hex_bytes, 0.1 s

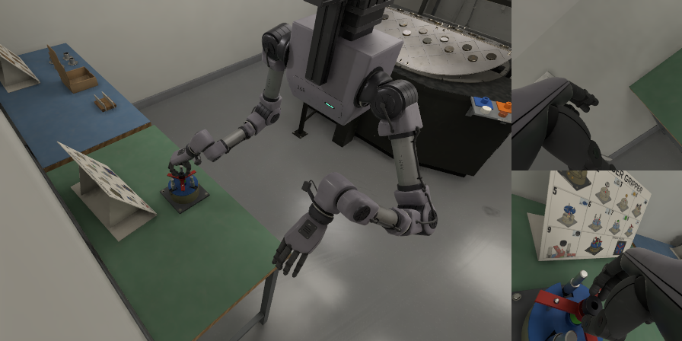R -277 1049 961, -2 100 1, -100 -2 3, 28, tips 15 25 124, 22 67 125, 5 68 125, -11 41 62, -27 39 56. L 144 784 443, 0 100 0, 74 0 67, 96, tips 15 12 123, 26 -105 124, 5 -106 125, -16 -106 122, -40 -102 103. Base. Camera 1193, 4 72 69, 100 -5 0

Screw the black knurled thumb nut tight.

8057FC80081382356EB3C800800800800800800800800800800800800800800800800800800800800800000800800800800800800800800800800800800800800800800800800
